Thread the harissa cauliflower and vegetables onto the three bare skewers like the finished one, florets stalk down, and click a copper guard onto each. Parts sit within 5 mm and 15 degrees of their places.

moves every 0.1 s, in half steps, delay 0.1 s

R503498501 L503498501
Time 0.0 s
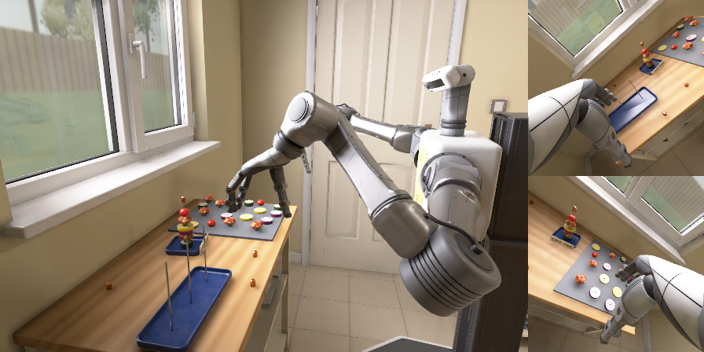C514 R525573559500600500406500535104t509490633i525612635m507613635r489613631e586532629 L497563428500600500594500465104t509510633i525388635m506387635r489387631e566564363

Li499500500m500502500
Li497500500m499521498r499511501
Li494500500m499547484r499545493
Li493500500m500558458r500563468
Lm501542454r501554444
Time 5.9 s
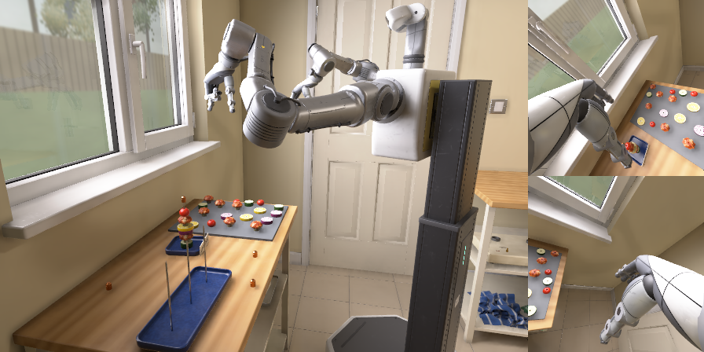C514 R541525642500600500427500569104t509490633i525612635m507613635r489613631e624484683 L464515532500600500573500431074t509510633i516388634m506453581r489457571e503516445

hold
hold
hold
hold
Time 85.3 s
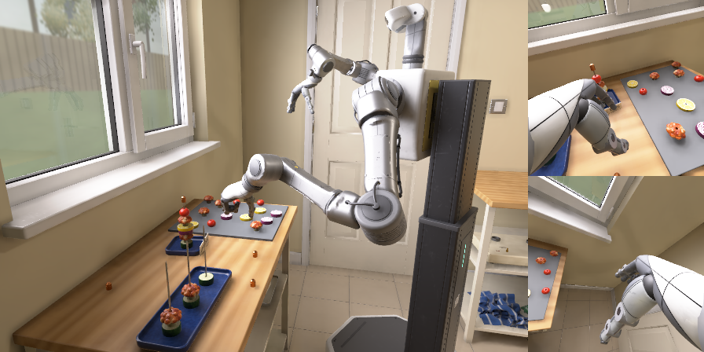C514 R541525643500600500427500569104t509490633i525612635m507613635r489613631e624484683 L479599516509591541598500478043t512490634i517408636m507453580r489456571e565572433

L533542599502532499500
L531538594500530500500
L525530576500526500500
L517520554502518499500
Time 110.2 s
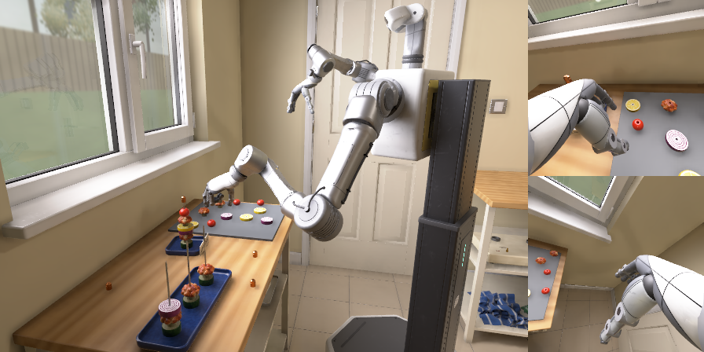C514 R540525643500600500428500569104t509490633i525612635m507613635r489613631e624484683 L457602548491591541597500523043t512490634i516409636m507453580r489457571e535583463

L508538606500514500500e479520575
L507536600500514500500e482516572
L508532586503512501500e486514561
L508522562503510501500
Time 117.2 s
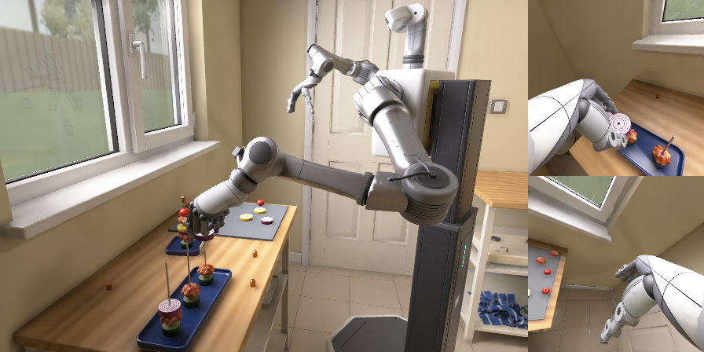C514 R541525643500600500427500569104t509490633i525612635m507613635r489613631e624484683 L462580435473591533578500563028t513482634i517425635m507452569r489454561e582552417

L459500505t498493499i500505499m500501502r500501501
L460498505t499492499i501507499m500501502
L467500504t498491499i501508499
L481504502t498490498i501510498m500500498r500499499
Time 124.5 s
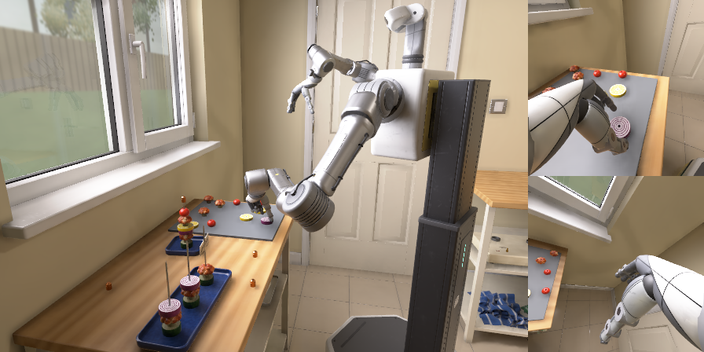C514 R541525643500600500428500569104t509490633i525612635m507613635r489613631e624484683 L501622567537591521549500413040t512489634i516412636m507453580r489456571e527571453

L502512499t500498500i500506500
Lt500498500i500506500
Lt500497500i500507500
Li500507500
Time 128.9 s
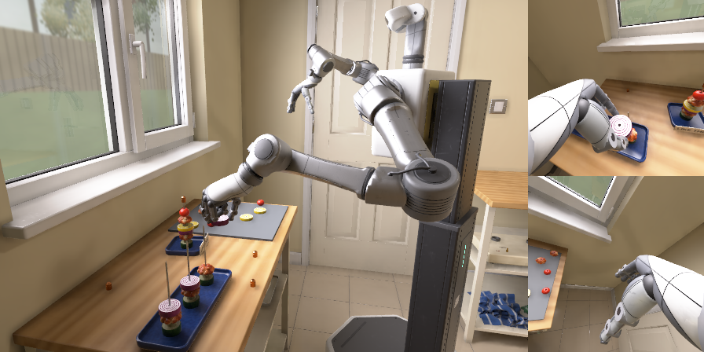C514 R541525643500600500427500569104t509490633i525612635m507613635r489613631e624484683 L468580457483591539591500541028t513485634i516429635m507452570r489455562e583549416

hold
L493498503
L481498506
L466500511
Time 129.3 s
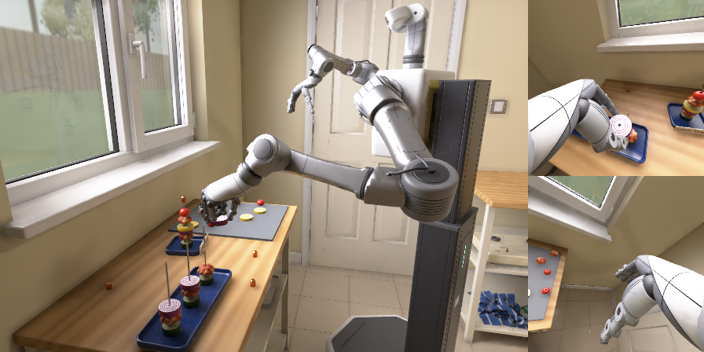C514 R541525643500600500428500569104t509490633i525612635m507613635r489613631e624484683 L467580457483591539591500541029t513485634i516429635m507452571r489455563e582550416

L457500513
L457500513
L466500511
L482504508
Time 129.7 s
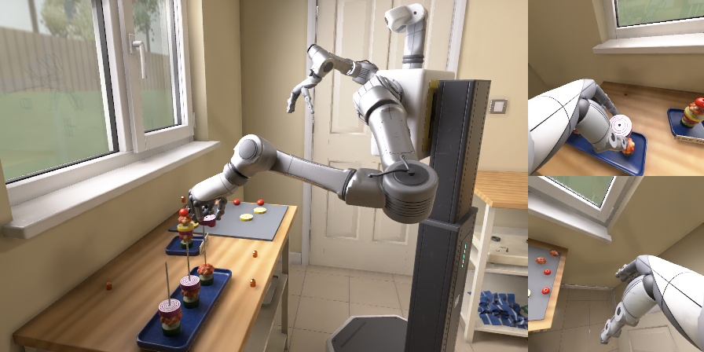C514 R540525643500600500427500569104t509490633i525612635m507613635r489613631e624484683 L458581460483591539591499541029t513485634i516429635m507452571r489455563e573551417

L495508502
L502512499
L504518498
L504536500
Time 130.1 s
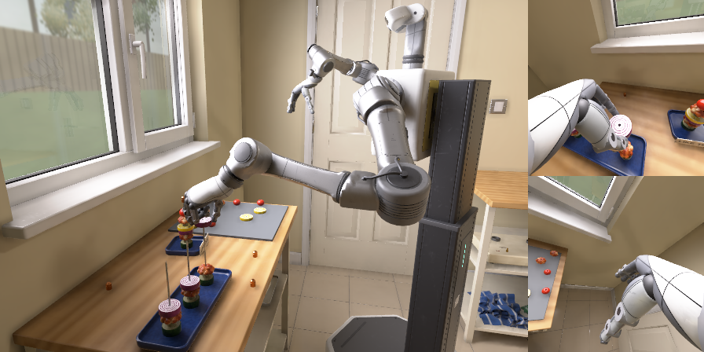C514 R541525643500600500427500569104t509490633i525612635m507613635r489613631e624484683 L456583460483591539591500541029t513485634i516429635m507452571r489455563e570552418

L503556501
L503576501
L503590501
L504588500
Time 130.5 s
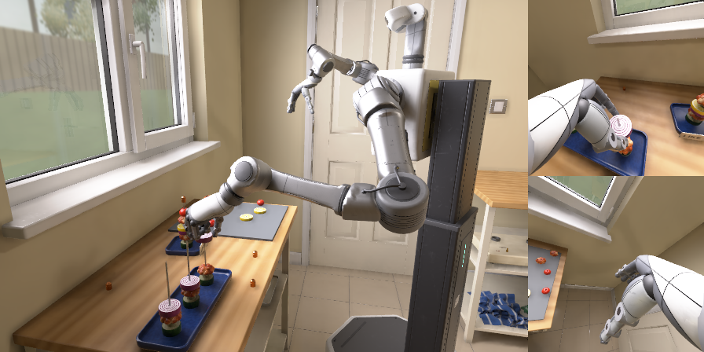C514 R540525643500600500427500569104t509490633i525612635m507613635r489613631e624484683 L456596461483591539591499541029t513486634i516429635m507452571r489455563e572559422

L503574501t501493500i501506499r500500501
L503554501t501494499i501505499
L503536501
L504520498e500506504
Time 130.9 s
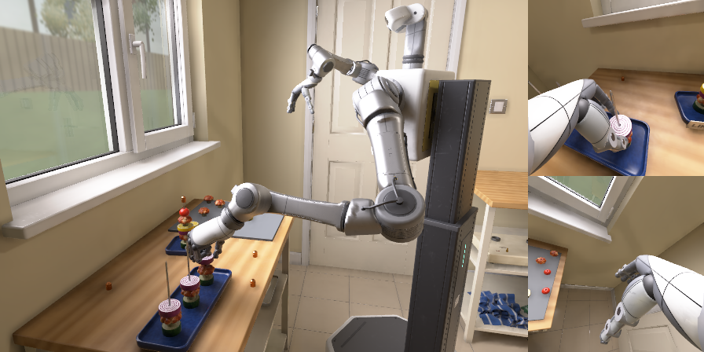C514 R541525643500600500427500569104t509490633i525612635m507613635r489613631e624484683 L456611461483591539591500541028t513485634i516429636m507452571r489455564e574567427

L504510498
L502504499
hold
hold
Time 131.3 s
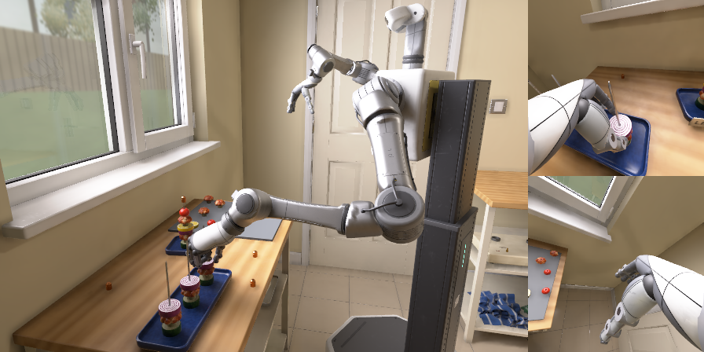C514 R541525643500600500428500569104t509490633i525612635m507613635r489613631e624484683 L456613460483591539591500541028t513485634i516429636m507452571r489455564e575568428

hold
L503498501t500497500i500503499
Lt500501500i500501500
Li500499500
L504492498
L504482498t500501500i500499500
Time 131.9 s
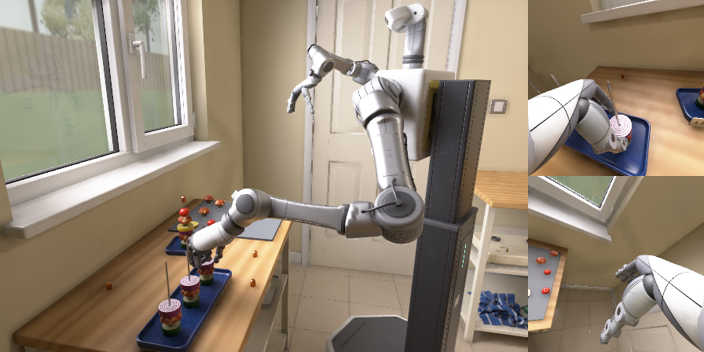C514 R541525643500600500427500569104t509490633i525612635m507613635r489613631e624484683 L456613461483591539591500541031t513487634i516428636m507452572r489455564e575568428

L502466499i500499500
L503440501t499505500i500495500
L503414501t499507500i500489500m500501503r500501503
L502394499t499509500i500483500m499501506r500501505
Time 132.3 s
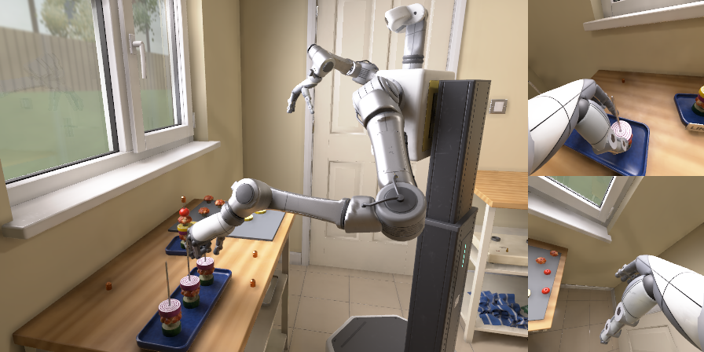C514 R540525643500600500427500569104t509490633i525612635m507613635r489613631e624484683 L456605460483591539591500541035t512489634i516424636m507452572r489455564e574565426

L502388505t499509500i500483500m499500506r500501505
L504402533t499506500m500500505r500501504e471454476
L507422565t500502500m500500503
L509450593t500499500
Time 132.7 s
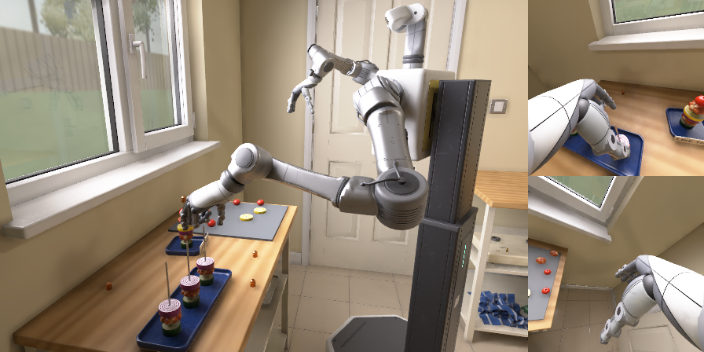C514 R541525643500600500428500569104t509490633i525612635m507613635r489613631e624484683 L457584464483591539591500541054t510499634i516406636m507453579r489456570e571555420

L510474610t500497500r500500501
L509490617
L509494617t501497500
L509498617t501497500
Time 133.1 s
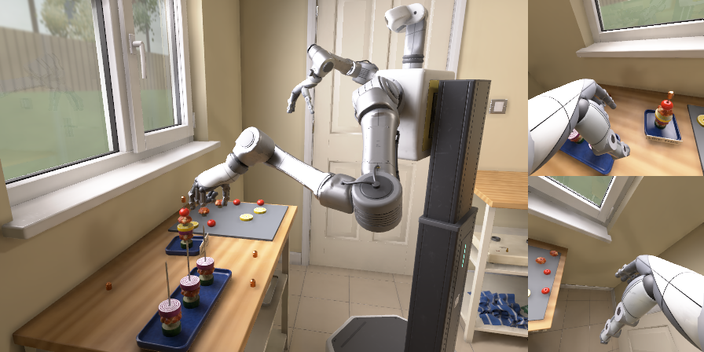C514 R540525643500600500428500569104t509490633i525612635m507613635r489613631e624484683 L458580487482591538591500542051t511497634i516405636m507453580r489457571e560559424

L503502615t501497500e421528549
L494512614e418528557
L485522612e418532567
L473532606t500499500e424536576
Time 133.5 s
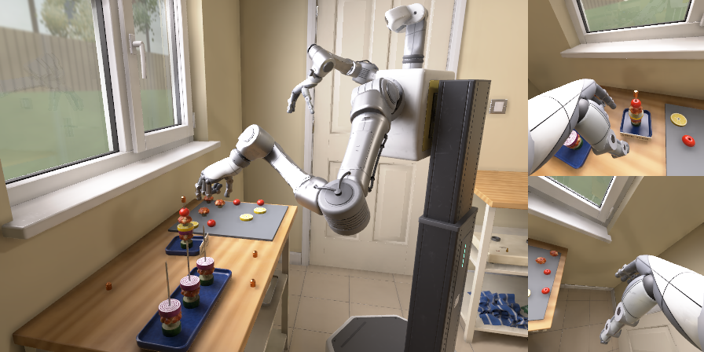C514 R541525643500600500428500569104t509490633i525612635m507613635r489613631e624484683 L458581510482591538591500542048t511494634i516405636m507453580r489457571e545565434

L466538601e433536580
L459546595e441536583
L455552590e450534584
L450558584e456532583
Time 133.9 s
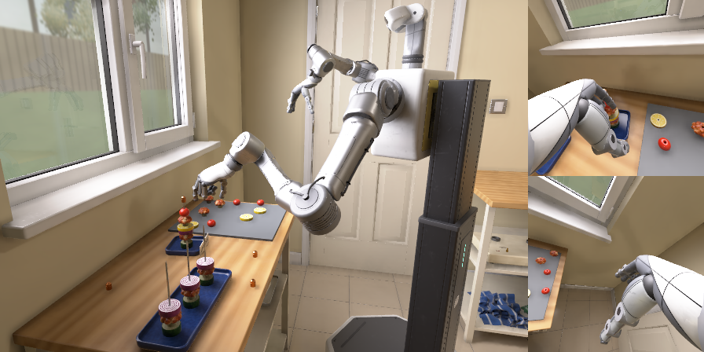C514 R540525643500600500427500569104t509490633i525612635m507613635r489613631e624484683 L450590531483591538591500541048t511493634i516405636m507453580r489457571e532572450

L446558579e462526581
L443564574e464524582
L441564568e468520580
L441564559e473516576
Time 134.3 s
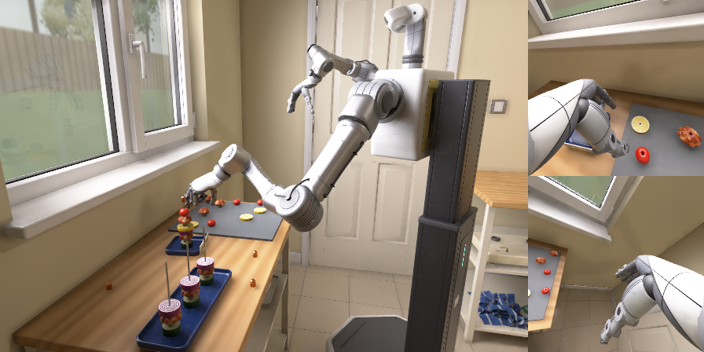C514 R540525643500600500428500569104t509490633i525612635m507613635r489613631e624484683 L439603547483591538591499541048t511493634i516405636m507453580r489457571e523578466

L447556552e476510570
L463542534
L479526521
L490512507
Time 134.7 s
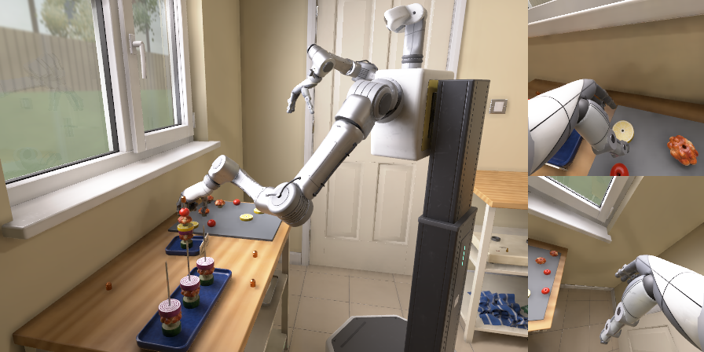C514 R540525643500600500427500569104t509490633i525612635m507613635r489613631e624484683 L429614557483591538591500541048t511493634i516405636m507453580r489457571e518580480

hold
hold
hold
hold
L504514498t501496500i500501499
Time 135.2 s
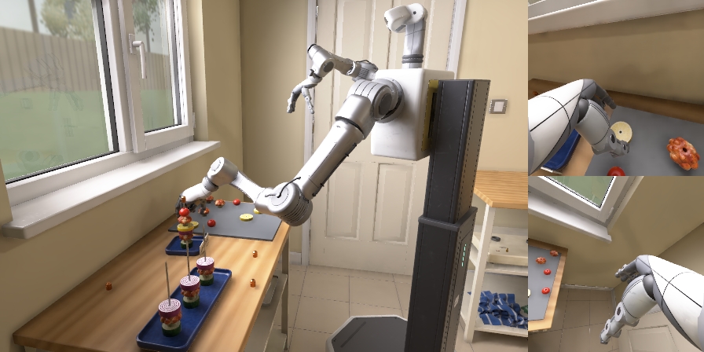C514 R541525643500600500427500569104t509490633i525612635m507613635r489613631e624484683 L428615557483591539591500541048t511493634i516405636m507453580r489457571e518580482

L504530498t501495500i500503499
L504540498i500504500
L502538499t501496500i500506500
L502534499t501496500i500506500
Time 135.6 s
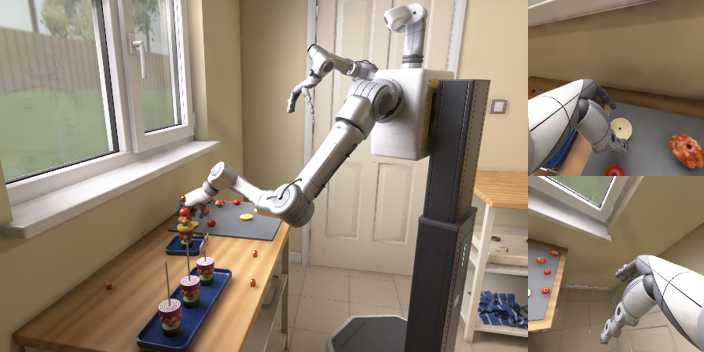C514 R541525643500600500428500569104t509490633i525612635m507613635r489613631e624484683 L428620557483591539591500541042t512489634i516408635m507453580r489457571e520582482

L504524500i500505500
L504512498t501497500i500505500
Li500505500
L502500499i500505500
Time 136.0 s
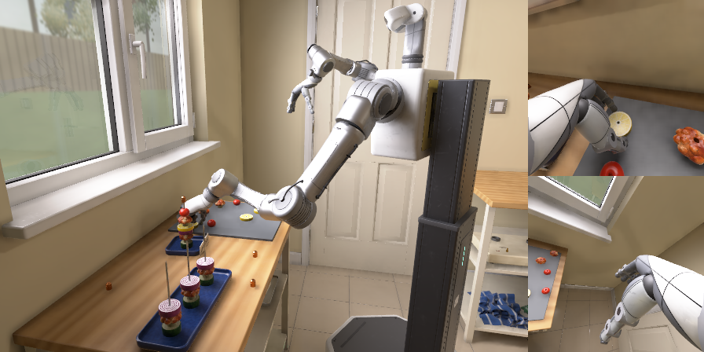C514 R541525643500600500427500569104t509490633i525612635m507613635r489613631e624484683 L428626557483591539591500541035t513485634i516415635m507453580r489457571e521583483

Lt500498500i500501500
Lt500498500i500503500
Lt500493500i501507499m500500498r500500498
Lt500490499i501511498m500500496r500500497
L502498499t500489499r500500497
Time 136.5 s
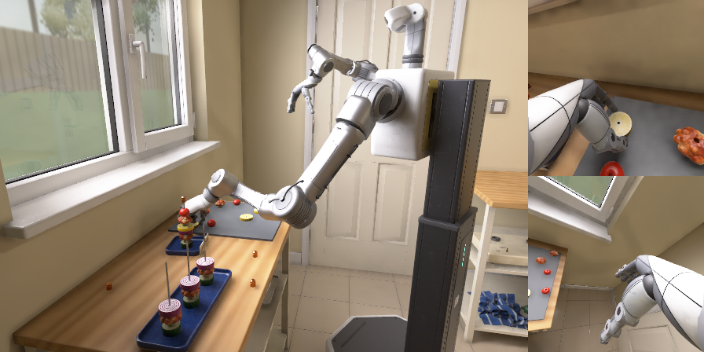C514 R541525643500600500427500569104t509490633i525612635m507613635r489613631e624484683 L428626557483591539591499541033t513485634i516418635m507453579r489456571e521583483

L502486499t501487499i501510499m500500497r500500497
L504470498t501487499m500500497r500500497e489490494
L511440491t501488499i501510499m500500497r500500497e486484482
L521418478500498500500t501489498i501511498m500500497r500499497e489482470
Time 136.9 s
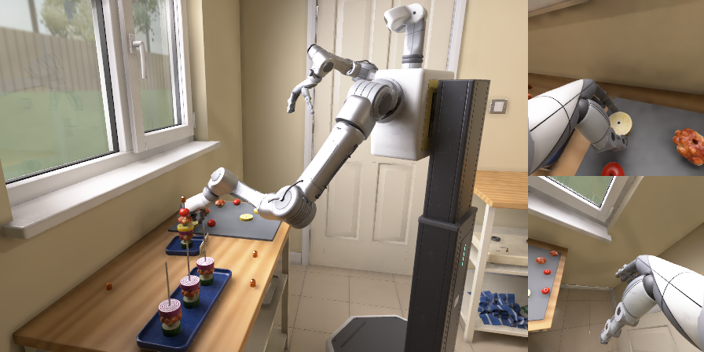C514 R540525643500600500427500569104t509490633i525612635m507613635r489613631e624484683 L428623557483591539591500541030t513483634i517419635m507453575r489456567e521582483

L537408459500494500500t500490499m500500497r500499497e500484456
L549410443500492500500t500490499m500500497r500499497
L559420432500492500500t500489499m500500497r500499497
L564424427500492500500t500489499m500499497
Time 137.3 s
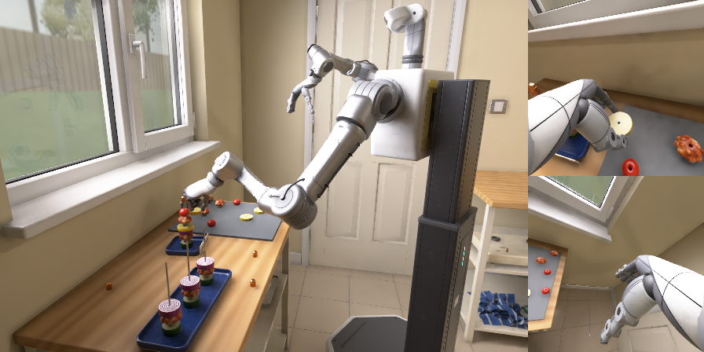C514 R541525643500600500427500569104t509490633i525612635m507613635r489613631e624484683 L434607550481590538590500545030t513483634i517420635m507453571r489455563e521579473

L565426425499492498500t500489499r500499498e526482436
L564428423499490498500t500489499r500499499e526478436
L561434416497490499500t500489499
L556440409497490499500t500489498
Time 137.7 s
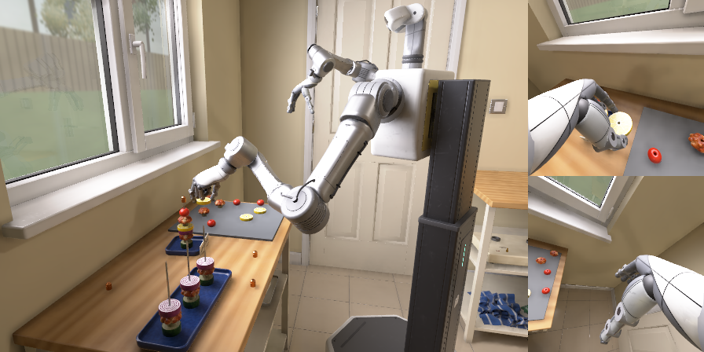C514 R541525643500600500427500569104t509490633i525612635m507613635r489613631e624484683 L446592534479590537587500550031t513483634i517420635m507452568r489454560e527576460

L548448402499490498500t500489498
L542454393500488500500t500489498e550476431
L536464390500488500500t500489499e557472431
L530470386499490498500t500489499
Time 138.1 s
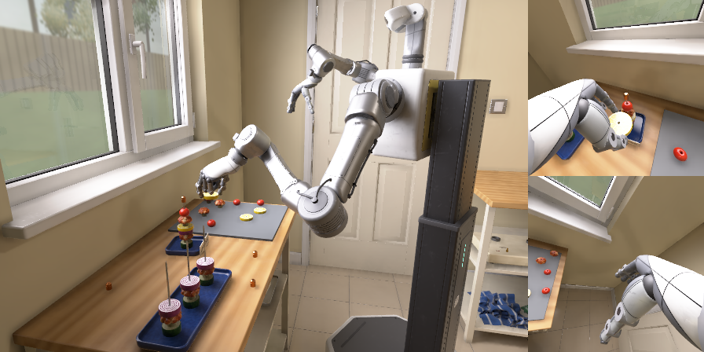C514 R541525643500600500427500569104t509490633i525612635m507613635r489613631e624484683 L455582515476590535583500556031t513483634i517420635m507452568r489454560e537572446

L524476382499490498500t500489499
L519482382498490501500t500489499
L515490382498490501500t500489499e574476454
L510494381498492501500t501489499e571474457
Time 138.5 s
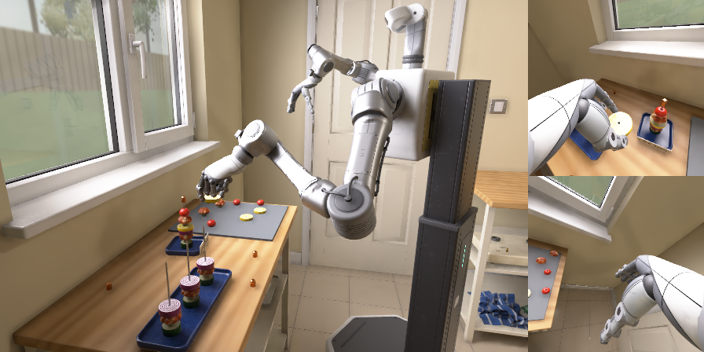C514 R541525643500600500427500569104t509490633i525612635m507613635r489613631e624484683 L460577491474590534579499562031t513483634i517420635m507452568r489454560e552568433

L508498380498492501500t501489499e568476465
L506500381498490501500t501489499e562480472
L503502380500490500500t501489499e556480477
L501504381500490500500t501489498e548482481
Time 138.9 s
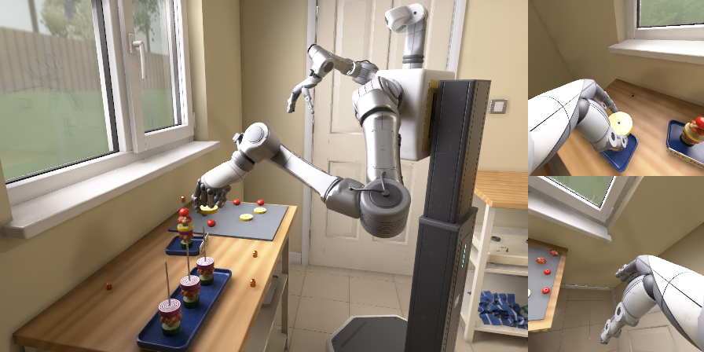C514 R541525643500600500427500569104t509490633i525612635m507613635r489613631e624484683 L460577466472591532575500566031t513483634i517420635m507452568r489454560e566562425

L501506381498490501500t501489498e541482484
L500506384498490501500t501489499e535482486
L500506384499490503500t500489499e527482488
L500506382499490503500t500489499
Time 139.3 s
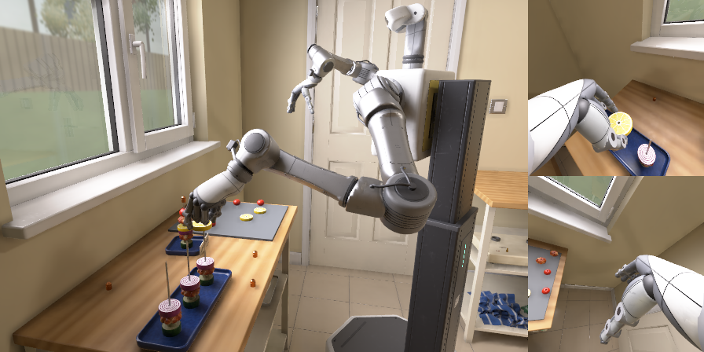C514 R541525643500600500427500569104t509490633i525612635m507613635r489613631e624484683 L460578442471591530571499571031t513483634i517420635m507452568r489454560e575558421

L500506388498492501500t501489499
L501504401498492501500t501489499
L502502427t501489499
L502500455498496501500t501489499
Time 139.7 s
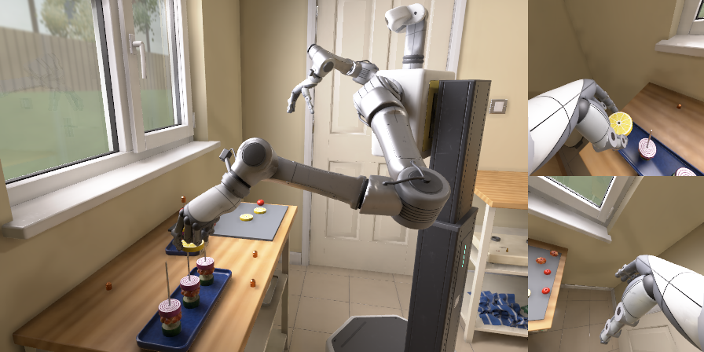C514 R541525643500600500427500569104t509490633i525612635m507613635r489613631e624484683 L459580419469591528567499574031t513483634i517420635m507452568r489454560e579554419

L502498479t501489499
L502498495500498500500t501489498
Lt501489498
Lt501489499
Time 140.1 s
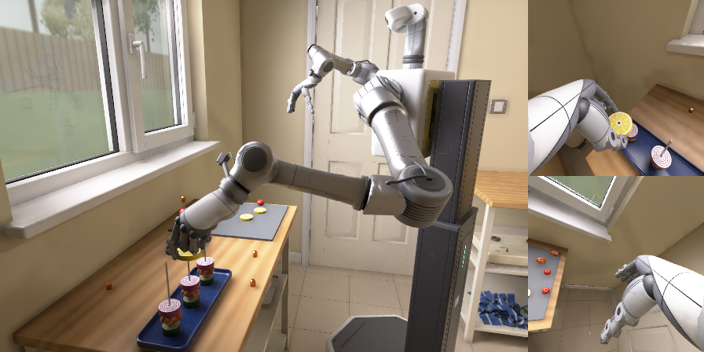C514 R541525643500600500427500569104t509490633i525612635m507613635r489613631e624484683 L459580413468591528565500576031t513483634i517420635m507452568r489454560e579553418

Lt501489499
Lt501489499
Lt501489499
Lt501489499
L502498499t501489499
L493498499t501489499
L479498498t501489499
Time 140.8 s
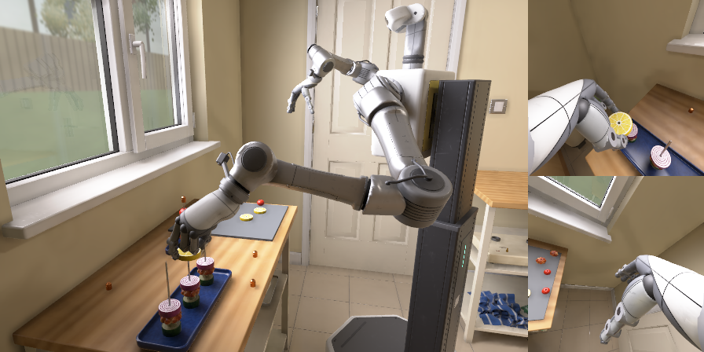C514 R541525643500600500427500569104t509490633i525612635m507613635r489613631e624484683 L459580413468591528565500576031t513483634i517420635m507452568r489454560e579553418

L466498498t501489499
L457498497t501489498
L457500497t501489498
L466500498t501489498
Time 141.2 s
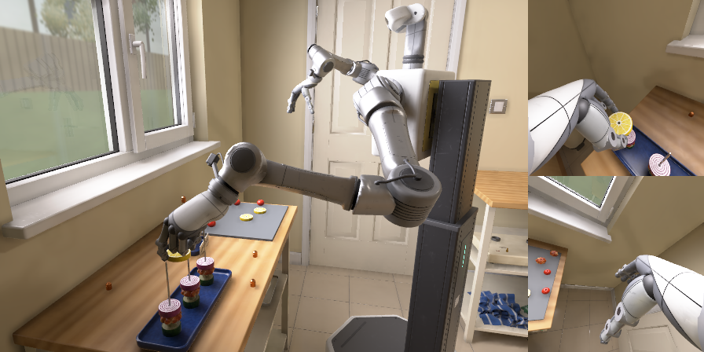C514 R540525643500600500427500569104t509490633i525612635m507613635r489613631e624484683 L452580413469591528565499576031t513483634i517420635m507452568r489454560e573553418

L481504497t501489499
L495508498t501489499
L502512499t501489499
L503520501t501489499
